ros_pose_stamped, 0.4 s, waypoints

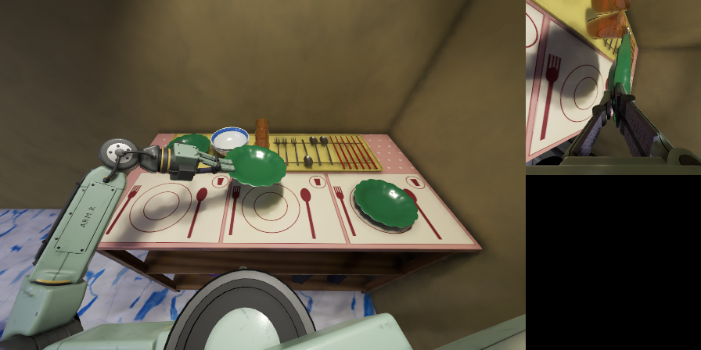R 619 -6 166, 11 -88 -46, 5 -46 89, 4. Base. Head -14 47. Camera 233 -19 533, 66 -16 -73, -24 -97 0
pose: {position: {x: 0.6192, y: -0.0063, z: 0.1663}, orientation: {x: 0.853, y: 0.052, z: 0.035, w: 0.518}}
gripper: {position: 0.0036}
base: {forward: 0.0000, left: 0.0000, turn_left: 0.000}
head: {pan: -0.245, tilt: 0.821}

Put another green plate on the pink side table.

pose: {position: {x: 0.5725, y: -0.0405, z: 0.0784}, orientation: {x: 0.852, y: -0.028, z: -0.016, w: 0.522}}
gripper: {position: 0.0002}
base: {forward: 0.0000, left: 0.0001, turn_left: 0.000}
head: {pan: -0.246, tilt: 0.821}
